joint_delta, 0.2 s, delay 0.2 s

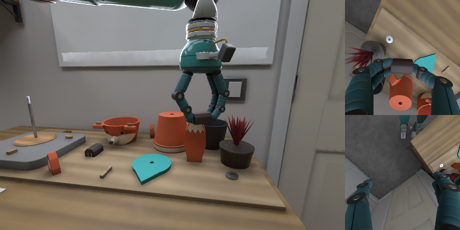R joints 127 58 -73 85 -58 111 152, 418 -135 407, 0 0 -100, 0 100 0, 126, tips 0 -75 146, 12 74 147, -12 74 147. L joints 98 77 -83 106 -78 82 -153, 457 272 149, 3 -1 -100, -93 37 -3, 37, tips 0 27 144, 12 -28 146, -12 -28 146. Torso joints 479. Base. Head 46 13. Camera 173 67 225, 68 70 -22, 72 -70 0

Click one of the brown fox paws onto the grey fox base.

L507602506567517523716485t500468486i500527491m500527491 B500500500 E499500
